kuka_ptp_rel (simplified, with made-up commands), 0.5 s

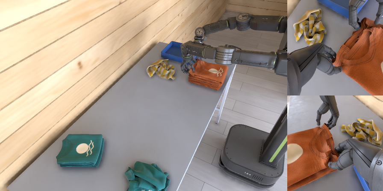R joints 83 16 -107 41 133 -67 -19, 589 -77 99, -59 12 -80, 63 69 -36, 28, tips 12 19 105, 18 60 105, 3 60 105, -11 60 103, -23 62 92. L joints 88 10 -112 46 112 -68 18, 596 69 98, -59 3 -81, -77 27 57, 28, tips 13 -19 104, 18 -60 106, 3 -60 105, -10 -60 102, -23 -62 92. Torso joints 743. Base. Camera 268 1244 981, 39 -62 -68, -87 -49 -5

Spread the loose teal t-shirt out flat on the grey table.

R: PTP_REL {A1 4.31, A2 6.55, A3 -0.29, A4 12.09, A5 -5.47, A6 10.38, A7 1.56}
L: PTP_REL {A1 2.79, A2 3.27, A3 -0.96, A4 6.78, A5 -4.78, A6 6.68, A7 3.97}
L: GRIP(28.2)
